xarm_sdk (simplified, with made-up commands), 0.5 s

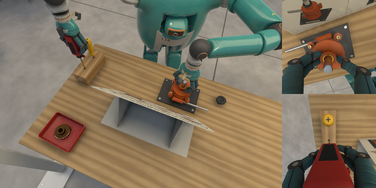R 283 -478 206, 1 0 -100, 42 91 1, 36, tips 0 -26 145, 12 27 146, -12 27 146. L 421 10 96, 0 1 -100, -71 -70 -1, 39, tips 0 28 146, 12 -27 146, -12 -29 147. Base. Camera 822 -228 727, -50 5 -87, 4 100 3
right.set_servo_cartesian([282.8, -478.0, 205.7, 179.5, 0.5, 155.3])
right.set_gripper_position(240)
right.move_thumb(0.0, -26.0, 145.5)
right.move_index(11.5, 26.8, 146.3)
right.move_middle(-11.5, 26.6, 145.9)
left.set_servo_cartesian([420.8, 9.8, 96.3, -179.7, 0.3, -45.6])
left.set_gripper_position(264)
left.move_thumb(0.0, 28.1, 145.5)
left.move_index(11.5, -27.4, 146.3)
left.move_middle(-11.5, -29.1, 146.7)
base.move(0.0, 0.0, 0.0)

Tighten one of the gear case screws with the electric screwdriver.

right.set_servo_cartesian([294.7, -411.5, 233.8, 179.5, 0.6, 171.6])
right.set_gripper_position(139)
right.move_thumb(0.0, 4.6, 133.1)
right.move_index(11.5, 0.4, 136.6)
right.move_middle(-11.5, 1.2, 136.3)
left.set_servo_cartesian([423.5, 21.6, 154.6, -179.7, 0.3, -45.2])
left.set_gripper_position(391)
left.move_thumb(0.0, 38.2, 145.5)
left.move_index(11.5, -36.6, 146.3)
left.move_middle(-11.5, -37.3, 146.7)
